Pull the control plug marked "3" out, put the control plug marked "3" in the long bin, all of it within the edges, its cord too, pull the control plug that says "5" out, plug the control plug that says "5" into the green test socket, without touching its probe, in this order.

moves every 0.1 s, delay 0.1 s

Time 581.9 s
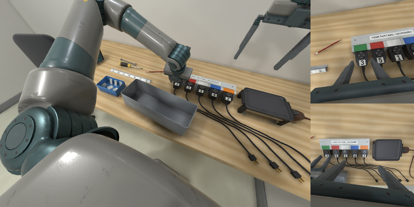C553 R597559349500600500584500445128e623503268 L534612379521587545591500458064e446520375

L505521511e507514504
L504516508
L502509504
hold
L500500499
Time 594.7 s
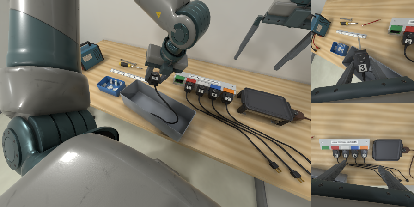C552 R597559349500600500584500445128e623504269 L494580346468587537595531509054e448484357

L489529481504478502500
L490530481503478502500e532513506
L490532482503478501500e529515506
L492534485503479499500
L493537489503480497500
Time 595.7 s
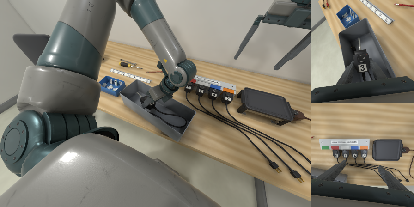C552 R597559349500600500584500445128e623503268 L488611336455587519573523565054e465503367

L500523500502492494500e488533514
L500511500e493519508
Le498509503
L500500499
hold
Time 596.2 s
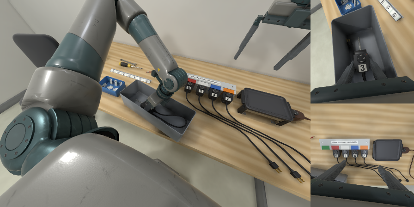C553 R597559349500600500584500445128e623504268 L488621337461590516566516573054e461515373

hold
hold
hold
L499499499501500500500
L499499500
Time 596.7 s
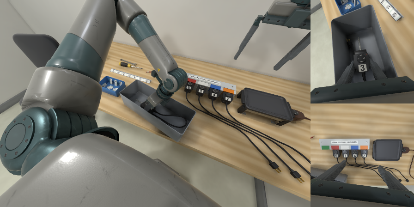C552 R597559349500600500584500445128e623504268 L488621337461590516566516573054e461515373

hold
hold
hold
L500499499500500501510
hold
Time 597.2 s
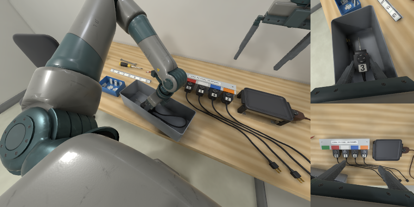C552 R597559349500600500584500445128e623504268 L488621337461590517567515573054e460515373

hold
hold
L499496499
L499489499
L500476499
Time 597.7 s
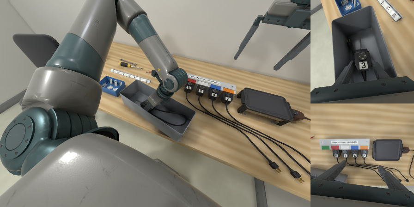C553 R597559349500600500584500445128e623504268 L488620337460590517566516573064e460514372

L500462499
L500449499
L500441499e476460483
L504441501501503499500e479461481
L512447505501508499500e488467482
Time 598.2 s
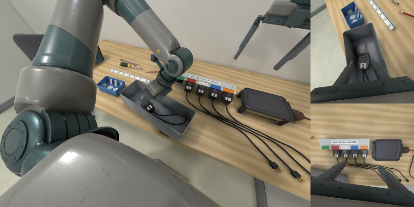C552 R597559349500600500584500445128e623504268 L488599337461590518567515572064e451499367

L521461510502514499500
L529478513502518499500
L533491515503521498500
L535499516503522498500
L535502515503522498500e518504502
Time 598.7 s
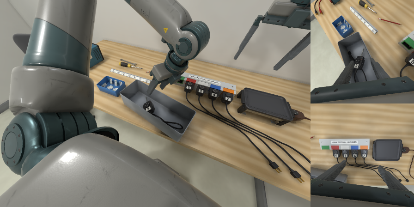C552 R597559349500600500584500445128e623504269 L499589342469591528583511555064e453494363

L534503515503522498500e516505502
L534503514503523497500e513506502
L535503514503523497500e510508504
L535503514503522497500e509509505
L535503515503522497500e507509505
